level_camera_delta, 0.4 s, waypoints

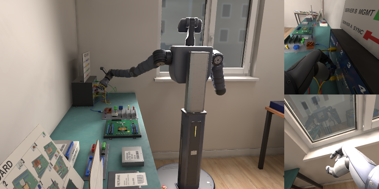R 478 279 2177, -79 58 21, 26 0 97, 17, tips 15 25 124, 15 69 125, 6 44 74, -10 40 66, -21 39 60. L -414 458 1969, -66 74 -11, -16 1 99, 0, tips 13 -38 122, 16 -61 125, 6 -45 63, -11 -43 56, -22 -42 51. Base. Camera 577, 0 25 97, 100 -1 0

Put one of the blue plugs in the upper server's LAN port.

R497500500500500500500t500500500i500500500m500500500r500500499l501500499 L501502497500501501504t500504500i500496500m500500500r500500500l501501501 B500500501
